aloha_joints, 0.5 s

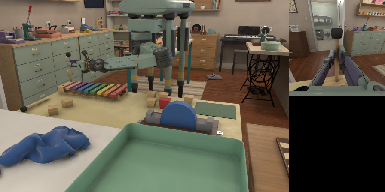R joints -55 91 104 138 130 -9 -30, 545 -317 166, 4 -100 -5, -100 -4 0, 10. Torso joints 577. Base. Camera 1542 820 471, -80 -49 -34, -52 86 0
[-0.960, 1.595, 1.807, 2.405, 2.266, -0.150, -0.526, 0.09, 0.577, 0.000, 0.000, 0.000]

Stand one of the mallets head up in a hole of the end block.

[-0.955, 1.560, 1.861, 2.389, 2.287, -0.161, -0.486, 0.00, 0.577, 0.000, 0.000, 0.000]
